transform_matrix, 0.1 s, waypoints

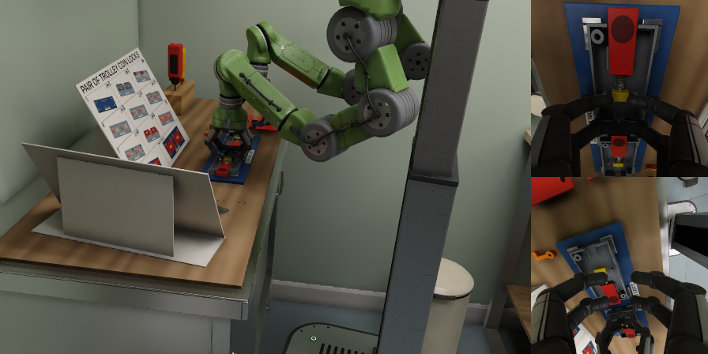R 397 -101 74, 3 17 -99, -99 11 -1, 28, tips 18 -22 130, 18 22 130, -18 22 130, -18 -22 130. L 408 47 34, 2 -11 -99, 99 16 1, 16, tips 18 16 131, 18 -16 131, -18 -8 127, -18 6 127. Base. Camera -38 1408 621, 22 -88 -41, -96 -27 6
right matrix: -0.110 -0.994 0.030 0.397 -0.979 0.113 0.167 -0.101 -0.170 -0.011 -0.985 0.074; gripper: 0.028; thumb: 0.018 -0.022 0.130; index: 0.018 0.022 0.130; middle: -0.018 0.022 0.130; ring: -0.018 -0.022 0.130
left matrix: -0.154 0.988 0.024 0.408 0.982 0.155 -0.108 0.047 -0.111 0.007 -0.994 0.034; gripper: 0.016; thumb: 0.018 0.016 0.131; index: 0.018 -0.016 0.131; middle: -0.018 -0.008 0.127; ring: -0.018 0.006 0.127
base: 0.000 0.000 0.000

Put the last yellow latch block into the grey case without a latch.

right matrix: -0.111 -0.994 0.027 0.397 -0.980 0.114 0.162 -0.101 -0.164 -0.008 -0.986 0.074; thumb: 0.018 -0.023 0.131; index: 0.018 0.023 0.130; middle: -0.018 0.021 0.130
left matrix: -0.154 0.988 0.026 0.408 0.982 0.156 -0.109 0.047 -0.112 0.009 -0.994 0.034; gripper: 0.015; thumb: 0.018 0.017 0.131; middle: -0.018 -0.007 0.127; ring: -0.018 0.006 0.126
